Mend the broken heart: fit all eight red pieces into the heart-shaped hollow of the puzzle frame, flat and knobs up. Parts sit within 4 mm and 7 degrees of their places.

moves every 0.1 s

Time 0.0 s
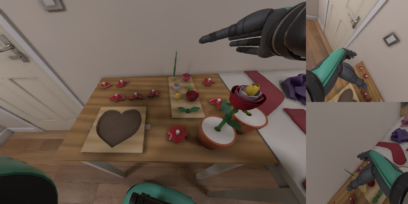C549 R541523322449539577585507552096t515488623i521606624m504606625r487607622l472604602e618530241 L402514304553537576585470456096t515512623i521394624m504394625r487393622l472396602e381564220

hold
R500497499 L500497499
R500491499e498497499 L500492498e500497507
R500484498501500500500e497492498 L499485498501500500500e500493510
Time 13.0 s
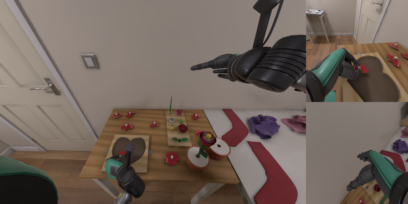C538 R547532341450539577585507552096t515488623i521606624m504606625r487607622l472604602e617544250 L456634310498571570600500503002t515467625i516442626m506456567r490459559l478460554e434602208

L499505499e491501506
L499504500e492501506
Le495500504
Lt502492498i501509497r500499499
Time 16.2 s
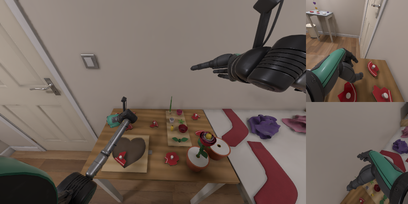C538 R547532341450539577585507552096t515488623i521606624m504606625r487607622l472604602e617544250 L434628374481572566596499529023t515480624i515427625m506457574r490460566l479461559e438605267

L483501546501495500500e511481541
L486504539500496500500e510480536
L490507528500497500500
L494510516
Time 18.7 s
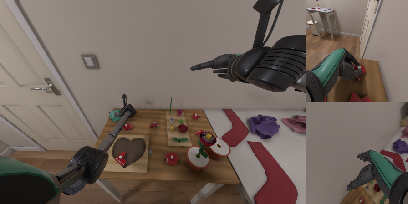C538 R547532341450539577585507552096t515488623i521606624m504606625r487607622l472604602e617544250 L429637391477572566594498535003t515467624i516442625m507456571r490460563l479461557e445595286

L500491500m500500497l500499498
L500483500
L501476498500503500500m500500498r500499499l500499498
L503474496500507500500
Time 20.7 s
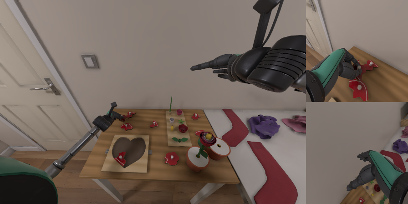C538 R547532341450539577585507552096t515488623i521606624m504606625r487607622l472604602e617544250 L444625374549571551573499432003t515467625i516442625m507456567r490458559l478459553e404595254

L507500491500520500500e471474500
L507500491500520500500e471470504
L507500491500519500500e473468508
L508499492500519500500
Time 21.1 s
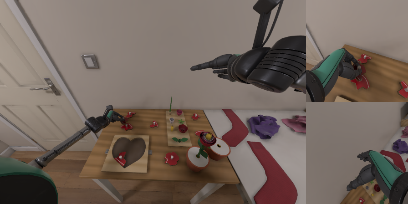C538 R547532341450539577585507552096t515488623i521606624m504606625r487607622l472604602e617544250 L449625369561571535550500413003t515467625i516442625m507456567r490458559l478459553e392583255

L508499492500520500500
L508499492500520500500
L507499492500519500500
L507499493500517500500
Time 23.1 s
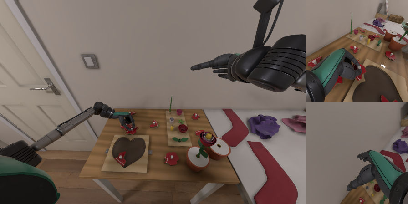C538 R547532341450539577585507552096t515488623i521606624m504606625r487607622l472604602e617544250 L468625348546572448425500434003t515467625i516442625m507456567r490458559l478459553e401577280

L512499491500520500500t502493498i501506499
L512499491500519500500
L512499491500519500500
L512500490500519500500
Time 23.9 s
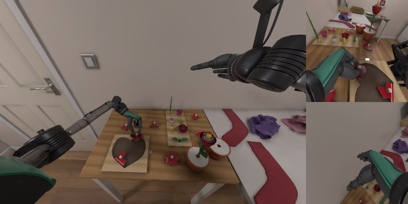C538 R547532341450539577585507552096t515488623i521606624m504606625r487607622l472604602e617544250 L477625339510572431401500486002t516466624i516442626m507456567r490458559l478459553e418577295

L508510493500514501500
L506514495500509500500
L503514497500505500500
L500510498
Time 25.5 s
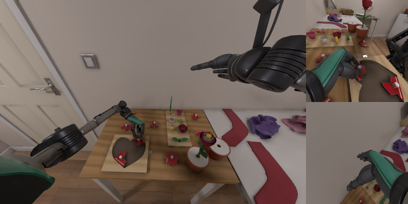C538 R547532341450539577585507552096t515488623i521606624m504606625r487607622l472604602e617544250 L479634337506573432400507499003t516466625i516442626m507456567r490458559l478459553e427579297

L500504500
hold
hold
L500500500
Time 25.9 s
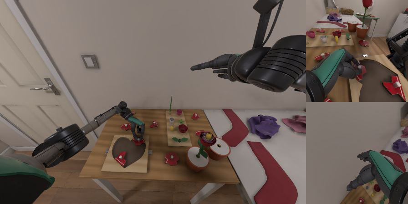C538 R547532341450539577585507552096t515488623i521606624m504606625r487607622l472604602e617544250 L479635337506573432400507499002t516466625i516442626m507456567r490458559l478459553e427580297

hold
Lt500496498i501505498
L500500500t500499499i500502499
Lt500501500i500499500
L500500500t500501500i500498500
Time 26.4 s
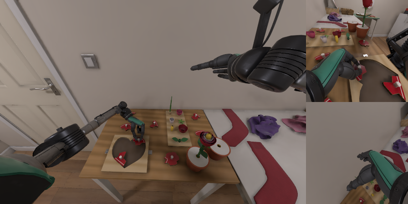C538 R547532341450539577585507552096t515488623i521606624m504606625r487607622l472604602e617544250 L479636337506573432400507499004t516467624i516441626m507456567r490458559l478459553e428580297

Lt500502500i500498500
Lt500502500i500498500
L500500500t500505500i499494500m500500501r500500501l500500501
Lt500505500i499493500m500501503r500500502
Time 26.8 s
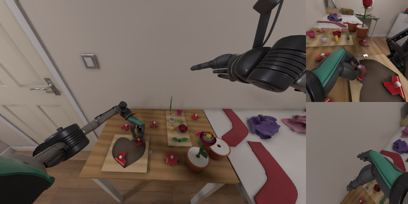C538 R547532341450539577585507552096t515488623i521606624m504606625r487607622l472604602e617544250 L479636337506573432400507499008t515470625i516438626m507456567r490458559l478459553e428580297

Lm500500505r500499503l500500502
Li500498500m500500505r500499503l501502503
L500498500m500500502r500500502l501502503
L500492500t500506500i500495499m499500502r500500502l501501503
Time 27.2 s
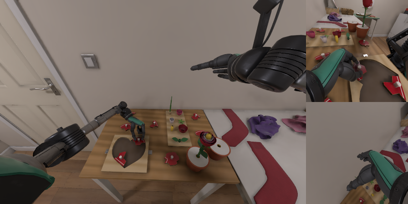C538 R547532341450539577585507552096t515488623i521606624m504606625r487607622l472604602e617544250 L479636337506573432400507499014t515474624i515432626m507457572r490458563l479461557e428580297

L502485500m499500502l500501502
L510482501501496500500r500500501l500500502
L521482502502492501500m500500501r500501501
L533485503502488501500
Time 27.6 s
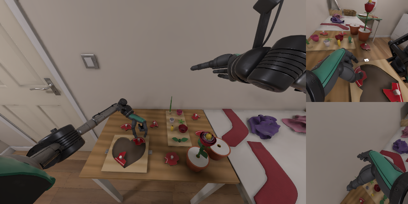C538 R547532341450539577585507552096t515488623i521606624m504606625r487607622l472604602e617544250 L483629338509574433400506493022t515479624i515428625m506457574r490458564l478461559e424579296

L543490504502485501500r500501501e496504495
L547493505503483501500r500501501e498504496
L548493506503482501500
L548493505503481501500r500501501
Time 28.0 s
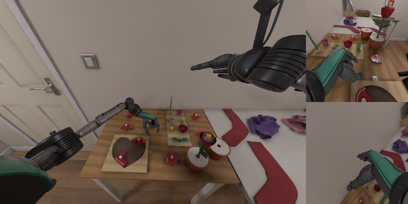C538 R547532341450539577585507552096t515488623i521606624m504606625r487607622l472604602e617544250 L503625340523576440405505471022t515479624i515427625m506457574r490459565l478461559e423581294

L548495505503482502500
L549496505503482502500
L550498505503482502500
L550499504503482502500
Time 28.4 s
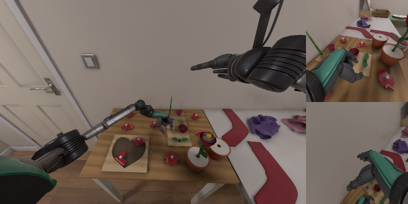C538 R547532341450539577585507552096t515488623i521606624m504606625r487607622l472604602e617544250 L524623342535579450415504447022t515479624i515427625m506457574r490460566l478461559e428584294

L549500505503482502500
L549500505503481503500
L549500504502481503500e527499507
L550500505502482503500e532498506
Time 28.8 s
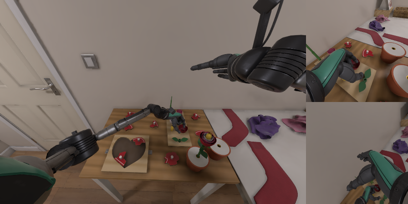C538 R547532341450539577585507552096t515488623i521606624m504606625r487607622l472604602e617544250 L545623345544582462432502426022t515479624i515427625m506457574r490460566l478461559e438584296

L550502505502482503500
L549505504502482503500
L547510504502483503500
L542513504502485503500
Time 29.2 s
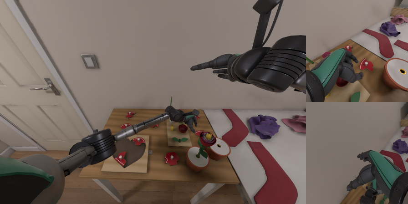C538 R547532341450539577585507552096t515488623i521606624m504606625r487607622l472604602e617544250 L566625347549584475453501412022t515479624i515427625m506457574r490460566l478461559e456585296

L534513503502487503500
L522513502501491502500
L512513501501495502500
L504509501
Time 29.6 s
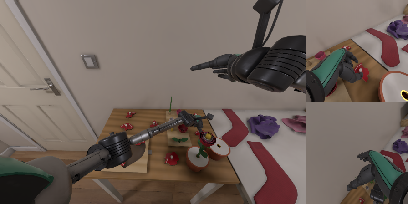C538 R547532341450539577585507552096t515488623i521606624m504606625r487607622l472604602e617544250 L577631348549585482465501406022t515479624i515427625m506457574r490460566l478461559e469584293

hold
L499500500500499500500
hold
L500500500
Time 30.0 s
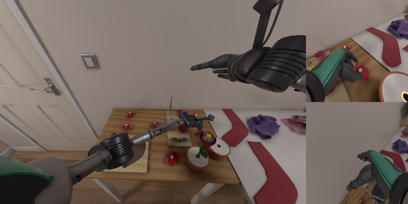C538 R547532341450539577585507552096t515488623i521606624m504606625r487607622l472604602e617544250 L577631348549585483466501406022t515479624i515427625m506457574r490460566l478461559e469584293

Lt500497500i500501500
L501501498t500495500i500503500
L502503495500501499500t500495500
L502507496t500495500i500503500
L501509498t499496500i499503500
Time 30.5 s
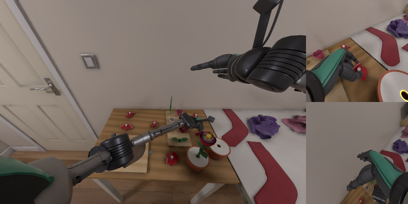C538 R547532341450539577585507552096t515488623i521606624m504606625r487607622l472604602e617544250 L578633347550585482465501406016t515474624i516430625m506457574r490460566l478461559e470585292

L500508499t499496500i499503500e501498501
L500507500t500496500i500504500e500497503
Lt500496500i500504500e500498502
Lt500496500i500504500
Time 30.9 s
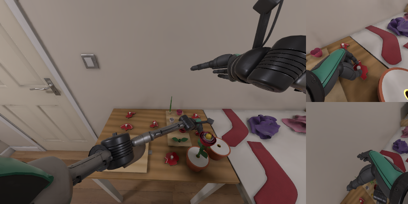C538 R547532341450539577585507552096t515488623i521606624m504606625r487607622l472604602e617544250 L578636347550585482465501406009t515469624i515434625m506457574r490460566l478461559e470584292

Lt500496500i500504500
Lt500495500i500504500
Lt500495500i500504500
Lt500495500i500505500
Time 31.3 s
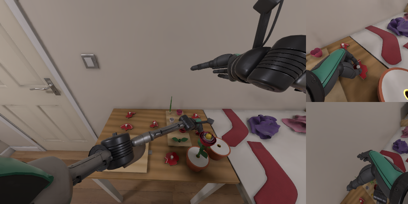C538 R547532341450539577585507552096t515488623i521606624m504606625r487607622l472604602e617544250 L578636347550585482465501406002t515464625i515438626m506457574r490460566l478461559e470584292

Lt500497499i500503499
Lt500495498i501506498m500500497r500500497l501500498
hold
Lt500492498i501507499m500500497r500500497l501500497
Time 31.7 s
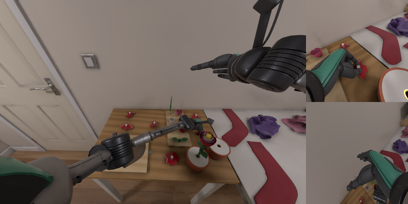C538 R547532341450539577585507552096t515488623i521606624m504606625r487607622l472604602e617544250 L578636347550585482465501406001t515464625i516439625m506457572r490460564l479461557e470584292

L500498500m500500497r500500497
L500492500m500500497r500500497l500500498
L499484500500499500500
L496474500500498500500t501493498i501507498m500500497r500499498l500499498
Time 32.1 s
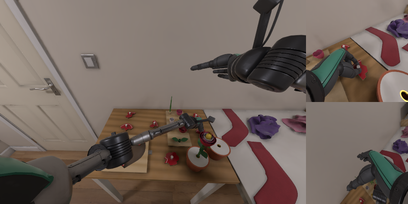C538 R547532341450539577585507552096t515488623i521606624m504606625r487607622l472604602e617544250 L578633347550585483466501406001t514463625i515439626m506456569r490460561l479461555e469584293

L492467499500497500500
L484461497500494500500
L476460494500491500500e473502506
L465473491500487500500
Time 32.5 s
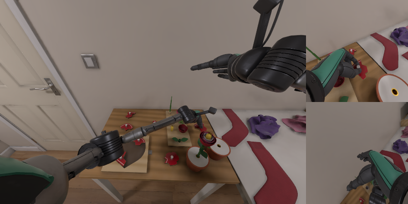C538 R547532341450539577585507552096t515488623i521606624m504606625r487607622l472604602e617544250 L569615346552585489477502403001t515463625i515439626m506456567r490459560l479460554e460585295

L457489489499484500500
L453500488499482500500
L452504488500481500500
L452505488500481500500e467513484
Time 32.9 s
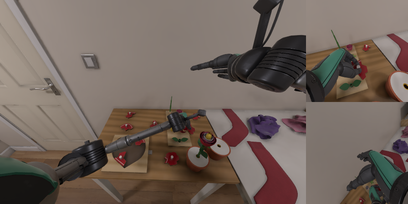C538 R547532341450539577585507552096t515488623i521606624m504606625r487607622l472604602e617544250 L549615341553585503504501400001t515463625i515439626m506456567r490459560l479460554e445592290

L452505488499482501500e468509485
L452505488499482501500e471508483
L452505488499481500500e472508482
L452505488500481500500e473506482
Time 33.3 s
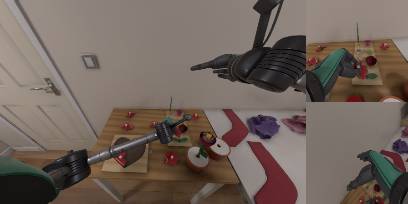C538 R547532341450539577585507552096t515488623i521606624m504606625r487607622l472604602e617544250 L528617337551584516531500405001t515463625i515439626m506456567r490459560l479460554e432595283

L452506488500481501500
L453505488500481501500t502493498r500499499
L453505488499481501500
L452506488499482501500e476499482
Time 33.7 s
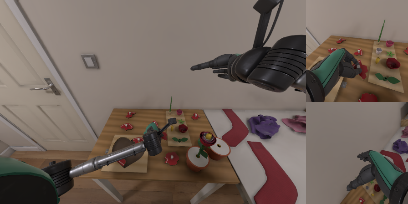C538 R547532341450539577585507552096t515488623i521606624m504606625r487607622l472604602e617544250 L508619333544585529555500417001t515464625i515439626m506456567r490459559l479460554e421597275

L452507489500481500500e475497483
L453507489500481500500e477496483
L453506489500481501500e478496482
L453506489499481501500e479494482
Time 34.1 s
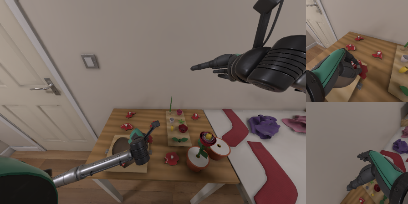C538 R547532341450539577585507552096t515488623i521606624m504606625r487607622l472604602e617544250 L487621329535585540576500435001t515464625i515439626m506456567r490459559l479460554e411595267

L452507489499481500500e479493482
L452507489500481500500e479491483
L452506489500481501500e480490484
L453505489500481501500e481489484
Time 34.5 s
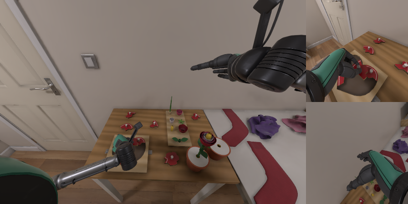C538 R547532341450539577585507552096t515488623i521606624m504606625r487607622l472604602e617544250 L466623324523585548591499458001t515464625i515439626m506456567r490459559l479460554e401591260

L454507489499481501500e482488485
L460510491499484500500
L468513493500487500500e491496483
L480516496500492501500e499504482
